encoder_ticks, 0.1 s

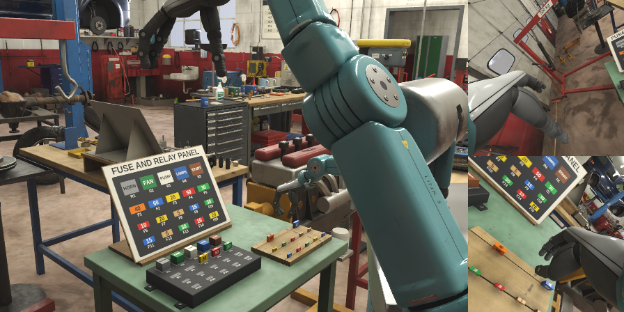R joints 94 107 -99 77 95 -37 -1, 336 -747 88, 6 -3 -100, 86 -50 7, 21, tips 15 29 124, 24 64 126, 7 65 125. L joints 155 -20 -63 11 71 -108 32, 454 -19 608, 10 0 -100, -100 0 -10, 96, tips 15 12 123, 21 -106 124, 4 -106 125. Torso joints 295. Base. Camera 245 642 639, 19 -95 -25, -98 -20 2
3116,3266,919,2921,3129,1630,2039,21,15,29,124,24,64,126,7,65,125,3815,1820,1332,2176,2857,820,2407,96,15,12,123,21,-106,124,4,-106,125,295,0,0,2048

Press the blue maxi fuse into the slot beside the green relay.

3180,3248,850,2784,3272,1619,1841,21,15,28,124,24,65,126,7,65,126,3815,1819,1331,2176,2857,820,2407,96,15,12,123,21,-106,124,4,-106,125,295,0,0,2048
